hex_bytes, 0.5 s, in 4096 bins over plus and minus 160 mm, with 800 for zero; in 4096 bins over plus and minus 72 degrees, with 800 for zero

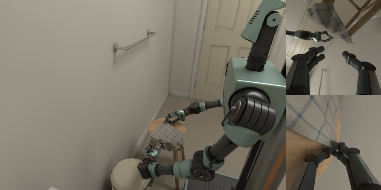R 196 824 1144, -88 48 -4, -48 -88 -2, 0, tips 0 -6 146, 12 3 148, -12 -1 146. L 92 814 879, 30 11 95, -84 49 21, 45, tips 0 32 145, 12 -31 147, -12 -30 147. Camera 1311, 0 47 89, 100 -1 0

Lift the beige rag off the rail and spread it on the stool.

47380882581981E7F0FF080080080080080080080080080071F6483E271282C7CCA47800800800800800800800800800
